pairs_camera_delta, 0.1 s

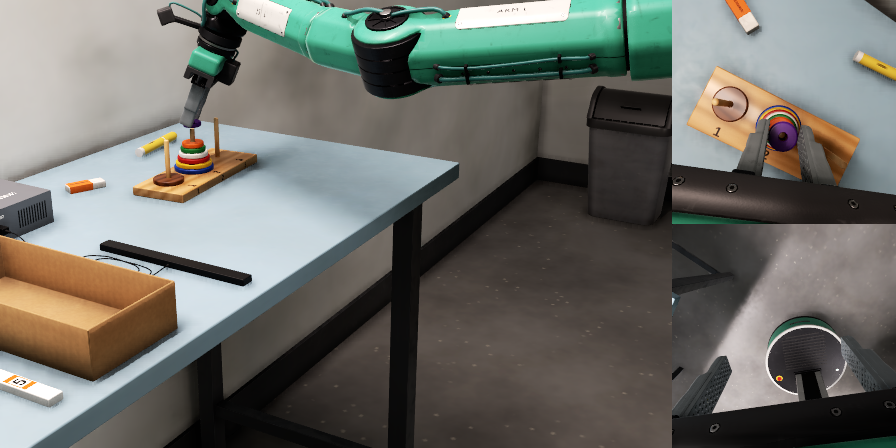R 509 -413 1616, 0 93 36, 96 -9 25, 110. L -239 -179 1586, -38 84 38, 12 -36 92, 29. Camera 510, 0 -93 -36

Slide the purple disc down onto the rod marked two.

R: position x=+0 y=+0 z=+0 rotation rx=+0.0 ry=+0.0 rz=+0.1 | L: position x=+0 y=+7 z=+2 grip=-11
